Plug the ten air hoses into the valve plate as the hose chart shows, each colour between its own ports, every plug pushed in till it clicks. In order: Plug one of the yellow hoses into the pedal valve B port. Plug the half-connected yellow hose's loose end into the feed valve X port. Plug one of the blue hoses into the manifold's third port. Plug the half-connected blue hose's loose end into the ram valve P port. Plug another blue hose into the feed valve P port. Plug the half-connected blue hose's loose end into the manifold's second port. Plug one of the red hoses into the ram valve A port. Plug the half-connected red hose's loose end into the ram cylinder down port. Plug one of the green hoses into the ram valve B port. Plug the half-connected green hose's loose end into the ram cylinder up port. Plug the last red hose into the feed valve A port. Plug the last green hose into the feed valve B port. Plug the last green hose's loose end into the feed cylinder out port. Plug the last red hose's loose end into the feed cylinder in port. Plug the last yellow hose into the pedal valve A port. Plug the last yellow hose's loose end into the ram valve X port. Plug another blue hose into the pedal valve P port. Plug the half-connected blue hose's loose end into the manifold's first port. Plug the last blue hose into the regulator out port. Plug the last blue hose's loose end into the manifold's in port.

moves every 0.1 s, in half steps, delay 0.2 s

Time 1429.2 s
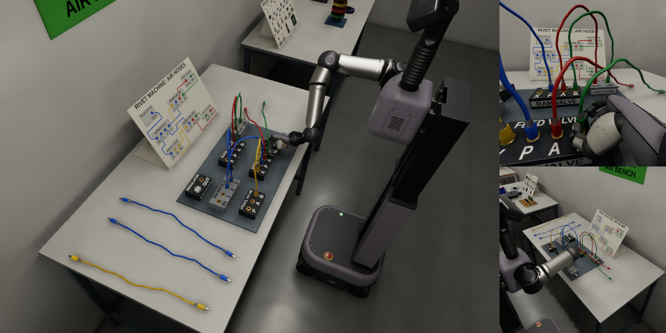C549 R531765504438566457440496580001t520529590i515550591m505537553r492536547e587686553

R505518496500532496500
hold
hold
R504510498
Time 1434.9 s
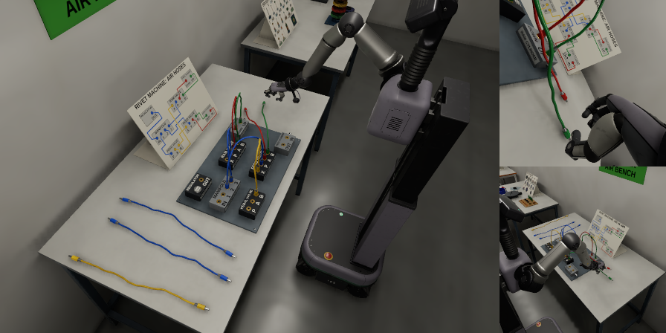C549 R537755587492595531402486517015t514520591i514559592m505537562r492534556e600653559

R467526545520492477500
R477534531
R488528516
hold
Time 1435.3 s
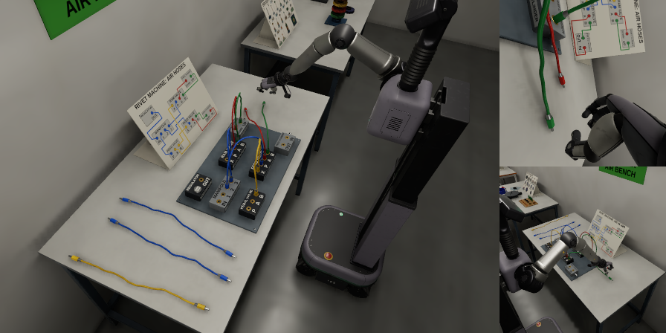C549 R531758596504590543400499510015t514520591i514559592m505537562r492534556e593661552

hold
hold
hold
hold
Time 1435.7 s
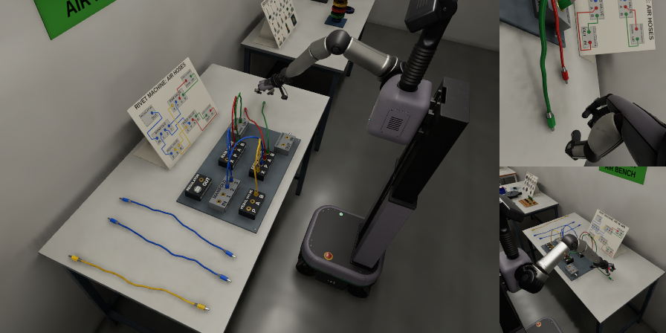C549 R530761598504590544400500510015t514520591i514559592m505537562r492534556e592664552

R499520497503502499500
R499542497505504499500
R498558496507504500500
R499560495507504500500
R498552496
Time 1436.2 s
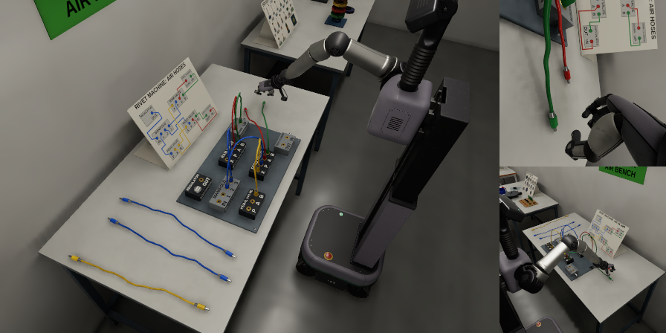C549 R530765598505589546401500511015t514520591i514559592m505537562r492534556e589669550

R500546496
R501536498
R501528498
hold
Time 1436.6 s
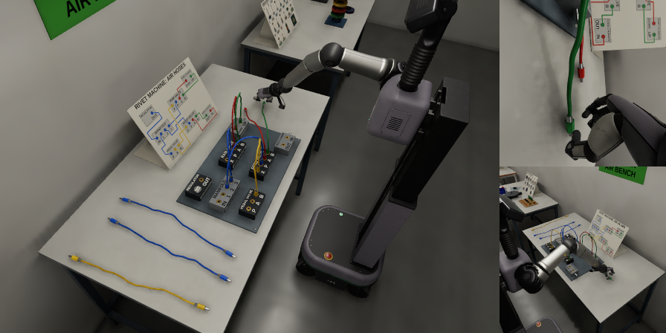C549 R529774598506588548401500512015t514520591i514559592m505537562r492534556e587677548

R501506498
hold
hold
hold
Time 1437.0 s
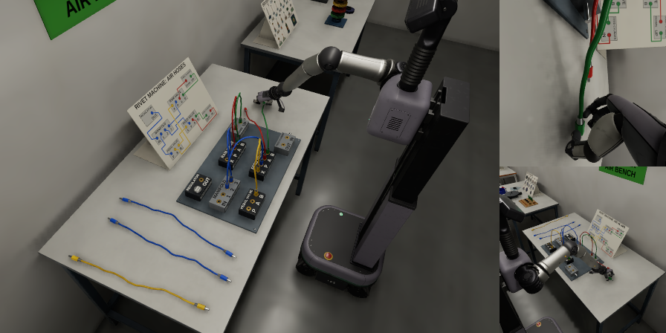C549 R529777598506588548401500512015t514520591i514559592m505537562r492534556e587679548

R503496499t500505500i500495500
R503494499
Ri501494500
Ri501494500
Ri501494500
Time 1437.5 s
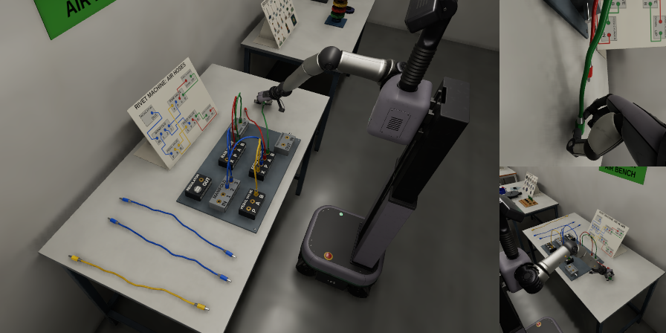C549 R530776598506588548401500512008t514524591i515553592m505537562r492534556e587678549

Rt500502500i500494500
Rt500501500i500498500
Rt501508496i502491495m500500499r500500499
Rt502517490i504484488m500500497r500500497
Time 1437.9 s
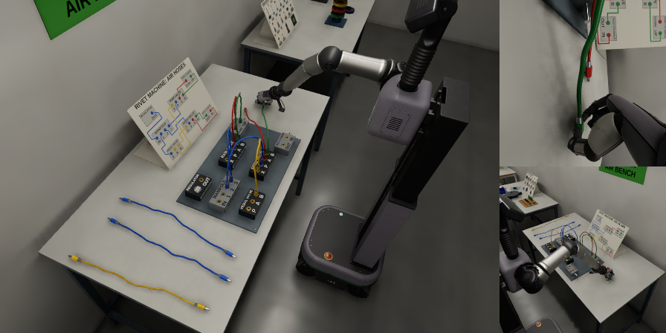C549 R530776598506588548401500512005t514525591i515549593m506537562r492534556e587678549

Rt503523485i505479482
Rm500500497r500500497
Rt503522487i505479485m500500497
Rt502518490i504483489r500500498
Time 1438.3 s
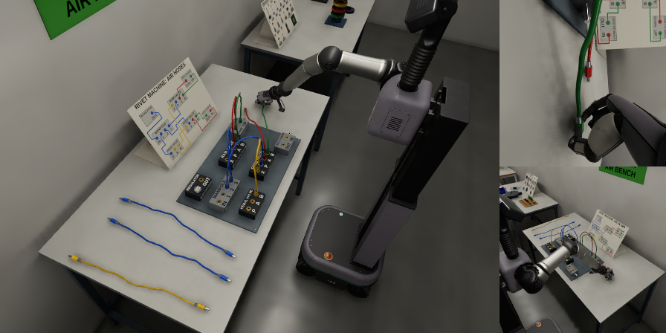C549 R530776598506588548401500512004t515526591i515549592m506537559r492534552e587678549

Rt502513493i503487493m500500497r500500498
Rr500500498
Ri503487492m500500498r500500498
Rt502516491i503485490m500500498r500501498
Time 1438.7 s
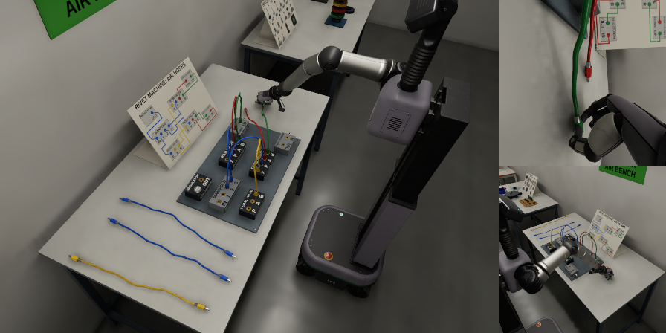C549 R530776598506588548401500512003t514527591i515548592m506537555r492534550e587678548

R501488498t503520487i505481486
R501468498t503522485i505479484m500501498
R500440500498502503500r500501499
R501410498494502510500t502518489i504483488m500501498r500501498
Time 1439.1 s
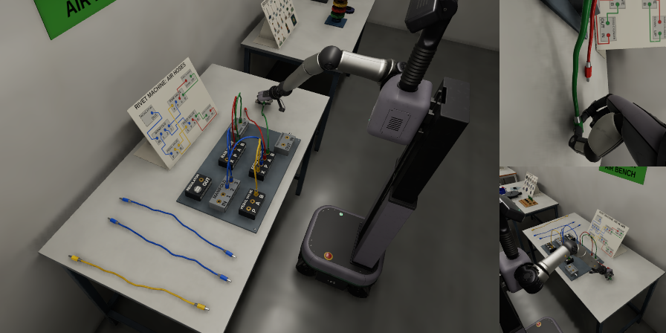C549 R530774598506588548401500512003t514527591i515548592m506537553r492535548e587677548

R499398497486506520500t502514492i503487492
R493398492479512532500r499501499
R482412483472518539500
R470428471469524545500m500500501
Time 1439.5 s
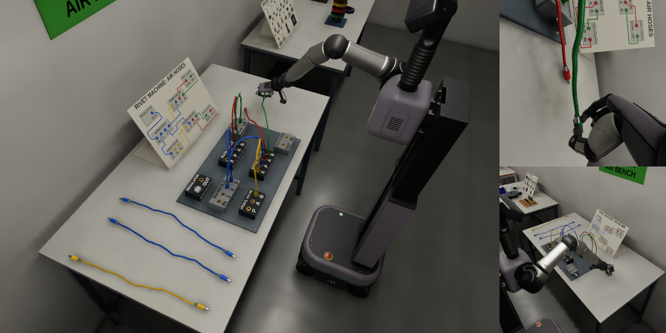C549 R529758597497591541402489517004t515527591i515548592m506538551r491536546e592663552

R460446458469526545500
R457462447469530545500e510488515
R458474436469530542500e502498508
R467486430467532541500t502517490i504485490e496506502
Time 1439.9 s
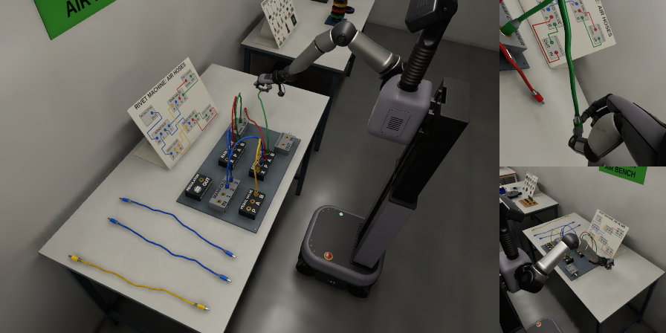C549 R523750591480594528410472533004t515526591i515548592m506538552r491536546e596657557

R475494423465530540500t502519488i504482487
R485498418463528539500t503522486i505480485
R497498413462528538500t503524483i505478482
R508500410461526535500t504526481i506477480
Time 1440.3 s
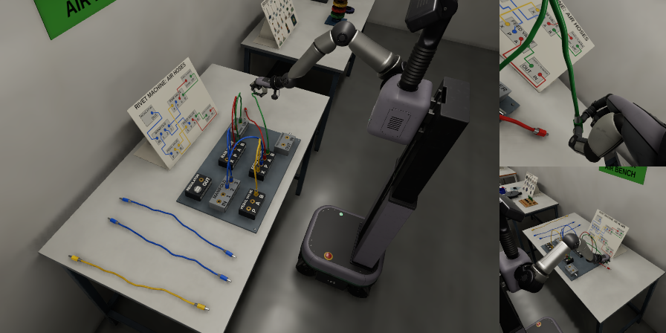C549 R517748579462592514426461554004t515526591i515548592m506538552r491536546e596658558

R521500408462526533500t503523484i505479483
R530500409461524531500t502519488i504483488
R540500408460522530500t502514491i503486491m500500499
R547500407460522530500i503487492
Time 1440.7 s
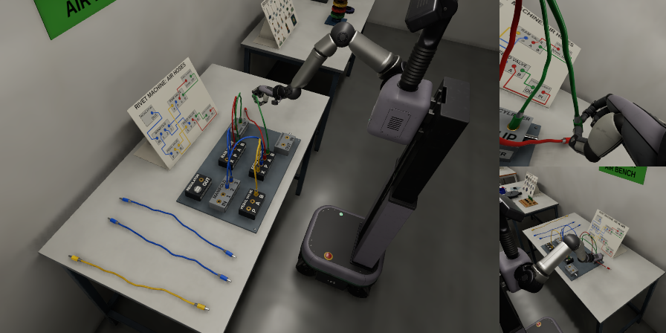C549 R519748564446584502443462573003t515527591i515548592m506538552r491536546e596659558

R553502408461520528500
R558502409460520525500t502517490i504485490m500500501
R565504408461518524500t502519488i504482487
R569504408460518521500t503521486i505480485
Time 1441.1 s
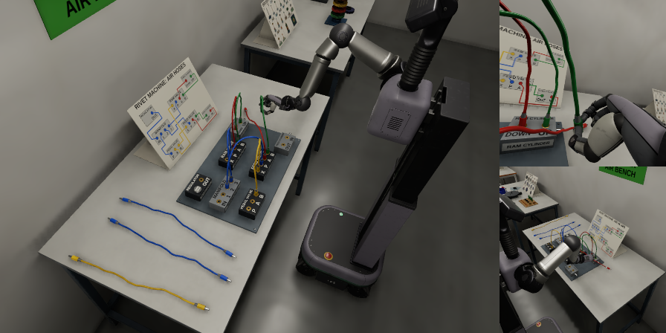C549 R528748546431572489460475588003t515527591i515548592m506538552r491536546e595661559

R576506410461516519500t503524484i505478482
R577508411462512517500t503526481i506477479
R578512414467506513500t503527480i506476478
R576514417475502511500
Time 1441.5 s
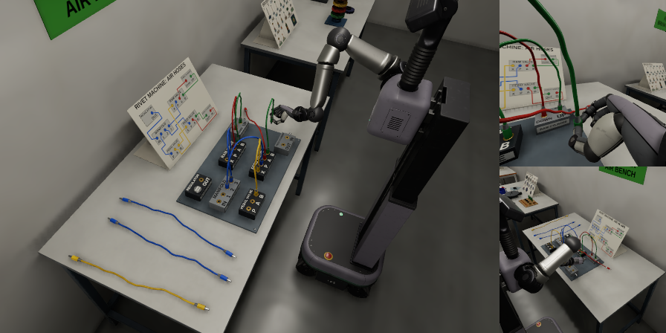C549 R540749531423561481470492595003t515527591i516548592m506538553r491536546e593666558

R567516428483500509500
R557520443t503523483i505478482
R539518460t502520487i504481486m500500498r500501499
R522514478t501515491i503485490
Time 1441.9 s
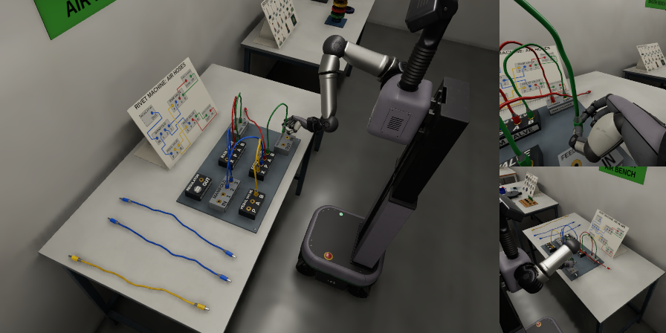C549 R551752520420555476471500596003t515527591i516548592m506538553r491536546e589672554

Rt501513492i502487492m500500499
Rm500500501r500500501
hold
R500498500
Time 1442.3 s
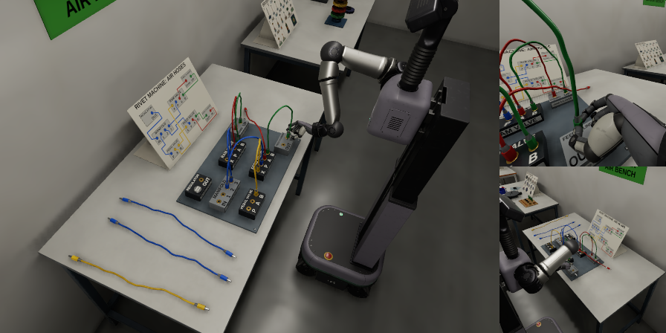C549 R553753518420555476471500596003t515527590i517548593m506538551r491537546e588675552

hold
hold
hold
hold
hold
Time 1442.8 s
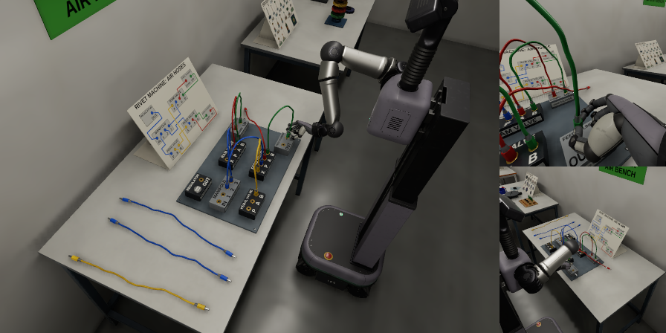C549 R553753518420555476471500596003t514527590i517548593m506538552r491537547e588675552

hold
hold
hold
hold
hold
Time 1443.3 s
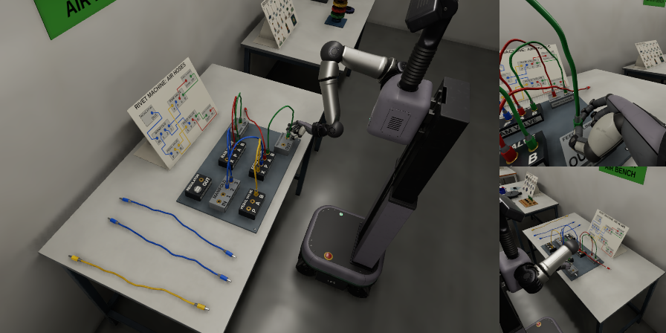C549 R552753518420555476471500596003t514527590i517547593m506538552r491537547e588675552

hold
hold
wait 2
Rt502513494i501487491
hold
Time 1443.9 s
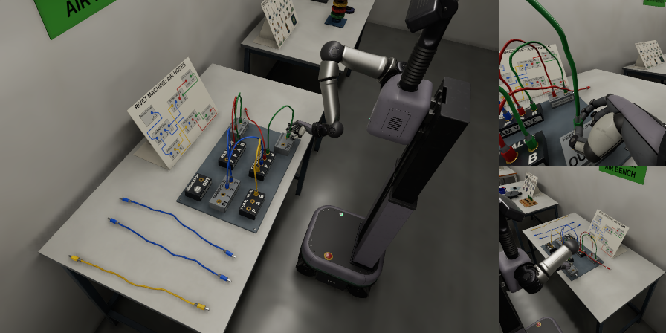C549 R552753518420555476471500596003t514527590i517547592m506538552r491537547e588675552

hold
hold
hold
R493506496501500494500
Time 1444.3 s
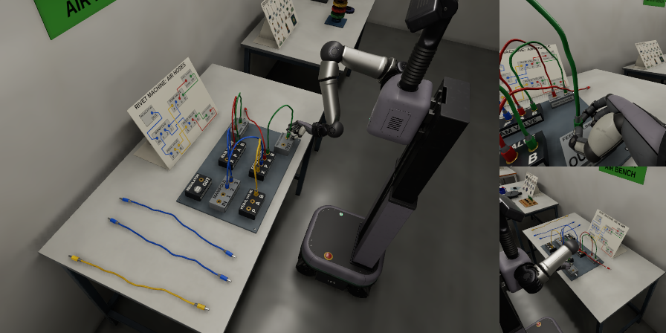C549 R552753518420555476471500596003t514527590i516547592m506538552r491537547e588675552

R484514495504500489500
R478522494509500484500
R479526492509500484500
R487524495
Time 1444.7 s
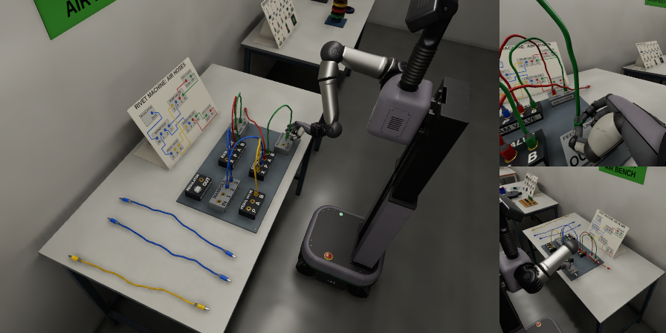C549 R550756518423560477471499596004t514526590i516547592m506538552r491537547e588675551

R495520497
R498516499501500498500
R501512498
R500508500
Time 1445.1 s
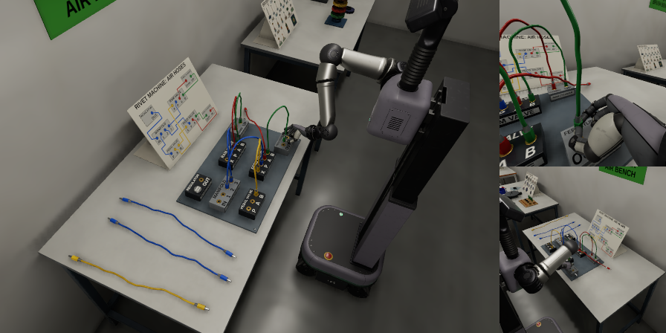C549 R549759517425563479471498596004t514526591i516547592m506538552r491537547e588677550

R500506500
R500504500
R502504497
R502504497
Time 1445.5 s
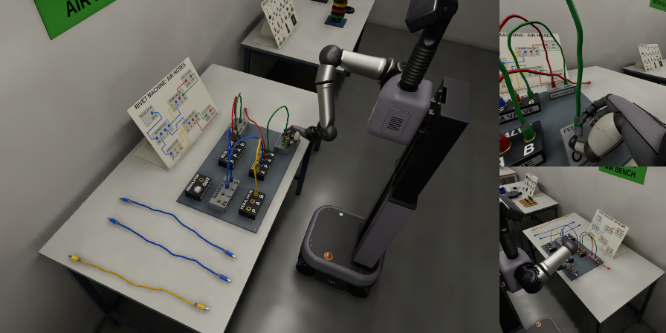C549 R549761518426563479471498596004t514526591i516547592m506538552r491537547e587678550

R499506497
hold
hold
hold
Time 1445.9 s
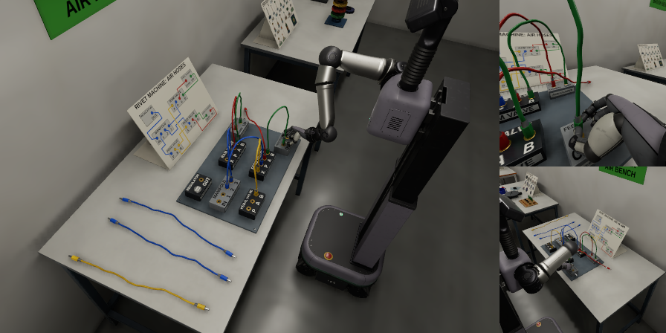C549 R549761517425563479471498596004t514526591i516547592m506538552r491537547e587679549

Rt503515492i503486490
R501502498t504519489i504483487
R501508498501500498500t504522487i505481485
R503514499t504524484i505479482
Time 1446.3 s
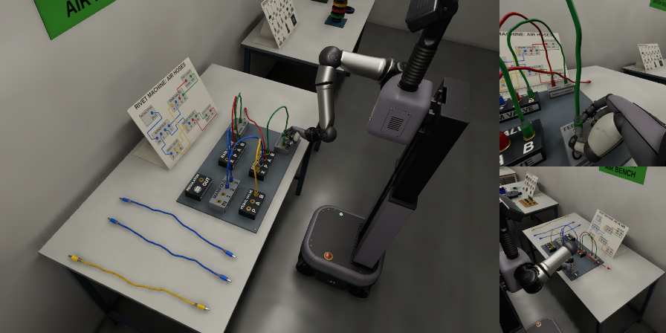C549 R549762517426563479471498596004t515526591i516547592m506538552r491537547e587679549

R502516497t504526481i506477480
R502512497501500498500t503527480i506477479
hold
hold
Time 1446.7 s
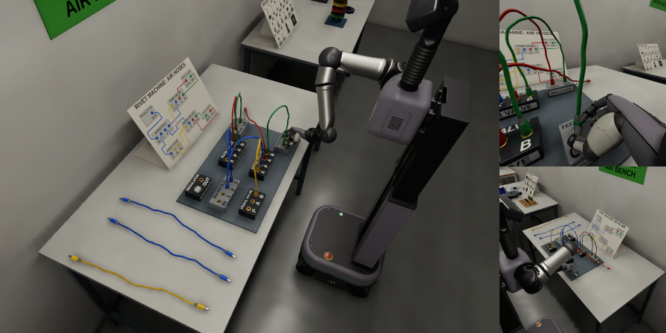C549 R549763518426564479471497596004t517526591i516547592m506538552r491537547e587680549

hold
R499512497500484500500
R500522500500470500500
R500522500501456498500
R499520502499452497500
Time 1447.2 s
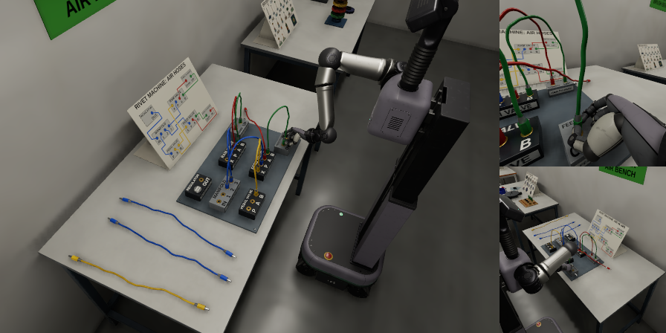C549 R549763518427564477467497594003t517527591i516548592m506538552r491537547e587679549

R497516501499450497500
R497514501499456497500
R499514497499482497500
R502510497501512498500
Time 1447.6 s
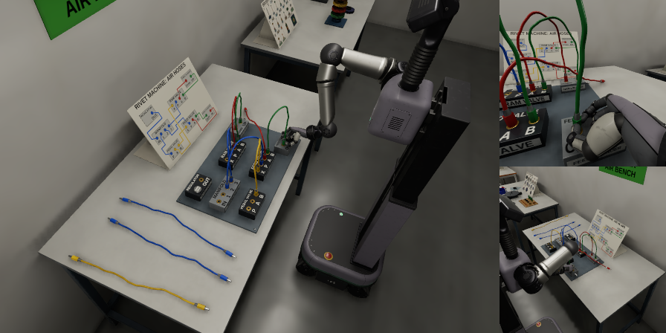C549 R549765518435563458444497583003t519527591i516548592m506538552r491537547e588676553

R503510495501534498500
R504510493501542498500
R504510493499532497500
R503510495
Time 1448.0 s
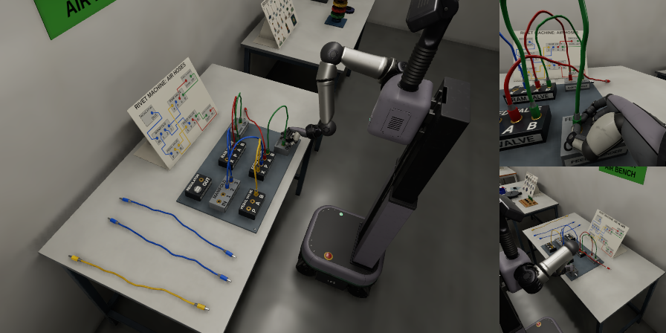C549 R549765518432564464451496587003t519527591i515547592m506538552r491537547e588678551

R502510497498508499500
hold
hold
hold
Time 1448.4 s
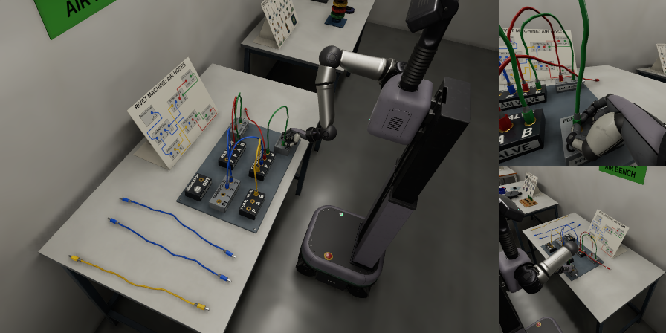C549 R549765518430564470458496590003t519527591i515547592m506538552r491537547e587679550

R500514496498514499500
R501516494498526499500
R501518494498526499500
hold
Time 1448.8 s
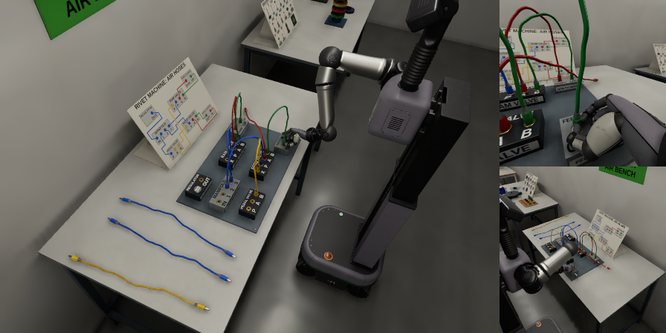C549 R549765518428564474463496593003t519527591i515547592m506538552r490537547e587680549

hold
hold
hold
R501508498t499515492i503486491
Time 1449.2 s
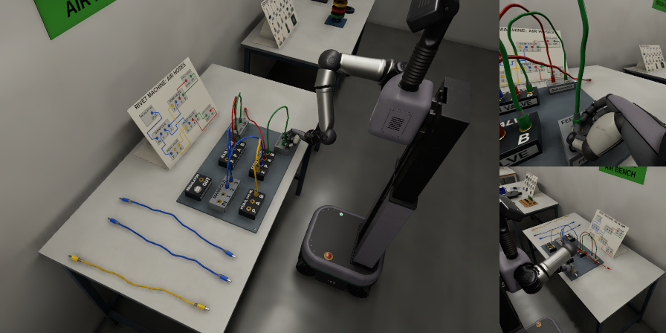C549 R549765518427565479469496595003t519527590i515548592m506538552r490537547e587682548

R500500500498500499500t499500500i500499500
R500498500t500498500i500501500
R502496501499500502500t500497500i500503500
R514494504t500496500i499504500
R528492504t499493500i499509500m500499502r500499502
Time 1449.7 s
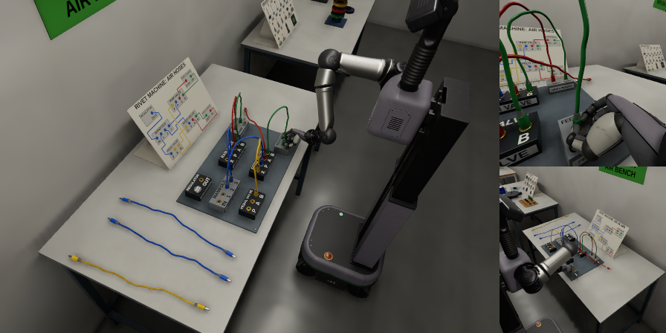C549 R549765518427565479469497595005t519525591i515548592m506538552r491537547e587681549

R542492492t497495500i499509500m500498506r500498505
R548492473t496498500m500499507r501498505
R548494456m500499506r501498506
R542494452m500500504
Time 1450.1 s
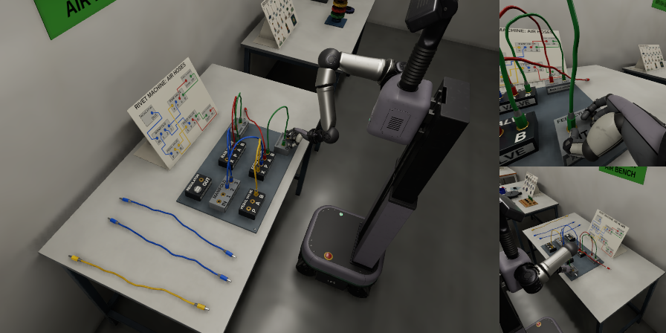C549 R555764517427565478469497595016t516519591i514558592m506536557r491535551e587681548

R529496466m500500503
Rt499500500r500500501
hold
hold
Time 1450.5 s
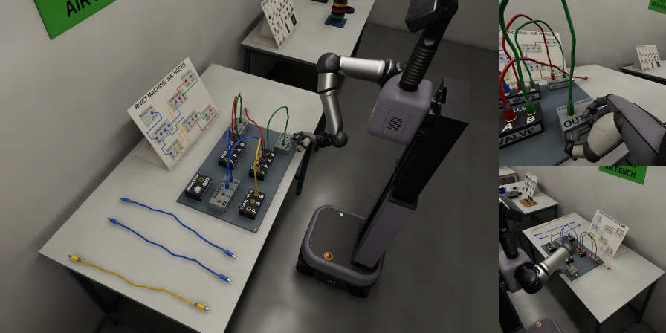C549 R560763511427565478469496595016t515519591i514559592m506536562r492534555e586684544

hold
hold
R499478497502498497500
R499454497504496493500
R498418499507494488500
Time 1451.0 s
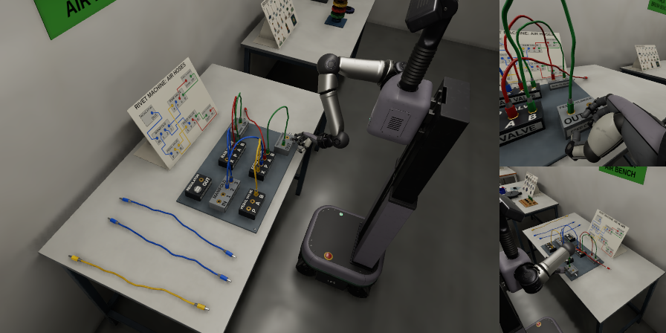C549 R561763511427565478469496595016t514519591i514559592m506536562r492534555e586683544

R500394500507494483500
R501372498508492482500
R501362498509490480500
R501358498510490478500
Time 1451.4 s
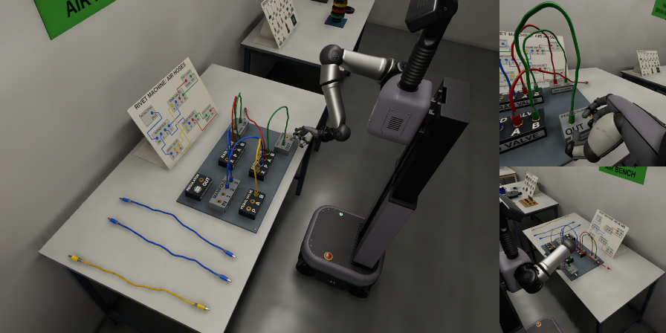C549 R560750511432570479466496594016t514519591i514559592m506536562r492534555e589669550

R499358497510490478500
R500364496509490480500
R500372496508490482500
R501388498507492483500
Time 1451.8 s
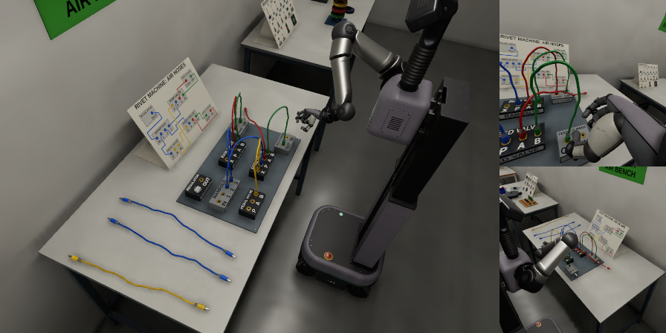C549 R561727511443579480460495592016t514519591i514559592m506536562r492534555e601651559

R501406498506494485500
R499440497503496490500
R499470497
R499490497
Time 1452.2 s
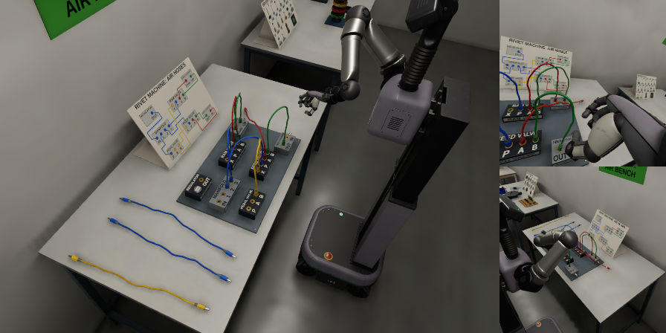C549 R561709511451585481456495590016t514519591i514559592m506536562r492534555e609644564

hold
hold
hold
hold
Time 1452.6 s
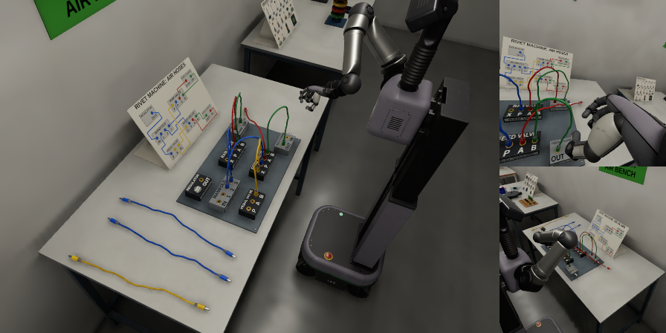C549 R561707510453586481455496589016t514519591i514559592m506536562r492534555e610643564

hold
R499502497
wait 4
B501506500
B503516500
